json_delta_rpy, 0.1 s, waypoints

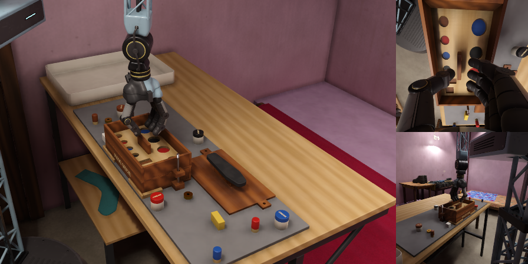R 482 195 154, 2 3 -100, 75 66 4, 27, tips 0 -28 176, 30 22 178, 0 22 178, -30 22 178. Camera 889 -1025 891, -16 85 -51, 98 20 2

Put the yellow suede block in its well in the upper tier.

{"arm": {"position": {"x": 0.2, "y": 0.2, "z": 26.9}, "rotation": {"roll": -1.6, "pitch": 1.6, "yaw": 0.0}, "grip": 0.16, "thumb": {"thumb_x": 0.0, "thumb_y": 3.1, "thumb_z": 0.0}, "index": {"index_x": 0.0, "index_y": 0.3, "index_z": -0.2}, "middle": {"middle_x": 0.0, "middle_y": 0.4, "middle_z": -0.1}, "ring": {"ring_x": 0.0, "ring_y": -0.4, "ring_z": 0.0}}}
